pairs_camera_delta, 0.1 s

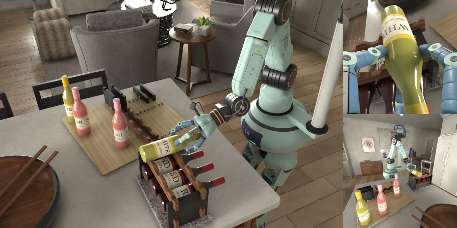R 23 103 1123, -84 55 -3, 5 13 99, 55, tips 0 -32 145, 32 23 146, -29 20 146. Base. Camera 954, -2 -80 -60

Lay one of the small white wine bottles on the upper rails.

grip=-14 thumb thumb_x=+0 thumb_y=+1 thumb_z=+0 index index_x=-8 index_y=-3 index_z=-2 middle middle_x=+8 middle_y=-3 middle_z=-2 | base forward=+0 left=+0 turn_left=+0.0
